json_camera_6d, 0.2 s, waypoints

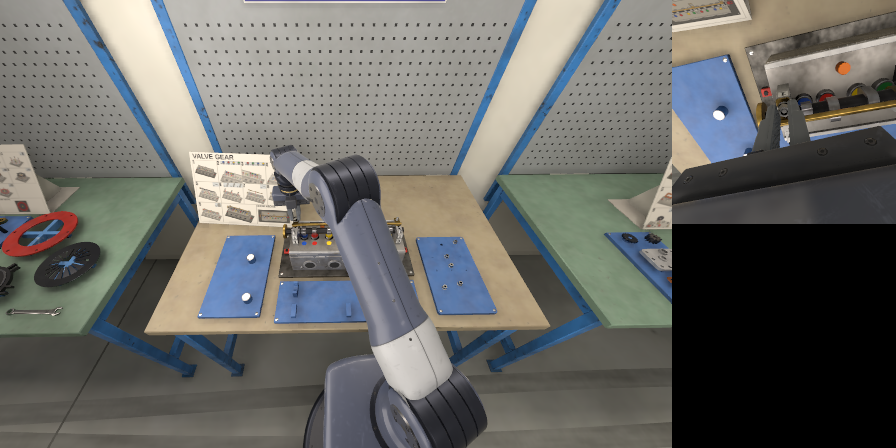R -141 -26 827, -1 67 74, 99 -7 7, 13. Base. Head 0 48. Camera 778, 0 -67 -74
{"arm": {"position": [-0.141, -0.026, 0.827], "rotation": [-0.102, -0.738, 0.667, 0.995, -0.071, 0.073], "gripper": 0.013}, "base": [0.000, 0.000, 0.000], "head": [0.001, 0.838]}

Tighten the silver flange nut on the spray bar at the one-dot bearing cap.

{"arm": {"position": [-0.140, -0.027, 0.827], "rotation": [-0.100, -0.736, 0.670, 0.995, -0.070, 0.072], "gripper": 0.007}, "base": [0.000, 0.000, 0.000], "head": [0.000, 0.837]}
